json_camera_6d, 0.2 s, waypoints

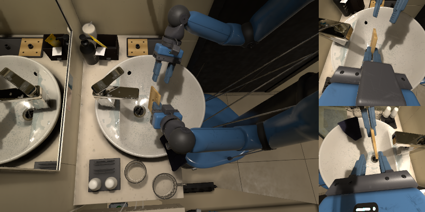R 6 -104 787, -26 86 43, -92 -8 -39, 38. L -9 1 778, -33 -44 84, 93 0 36, 7. Camera 909, 8 -32 -95
{"right": {"position": [0.006, -0.104, 0.787], "rotation": [0.304, 0.495, -0.814, -0.916, -0.084, -0.393], "gripper": 0.038}, "left": {"position": [-0.009, 0.001, 0.778], "rotation": [0.156, -0.900, -0.408, 0.931, -0.004, 0.364], "gripper": 0.007}}

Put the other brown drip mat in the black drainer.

{"right": {"position": [0.004, -0.092, 0.788], "rotation": [0.304, 0.480, -0.823, -0.920, -0.075, -0.384], "gripper": 0.038}, "left": {"position": [-0.001, -0.009, 0.782], "rotation": [0.233, -0.877, -0.420, 0.925, 0.066, 0.375], "gripper": 0.000}}
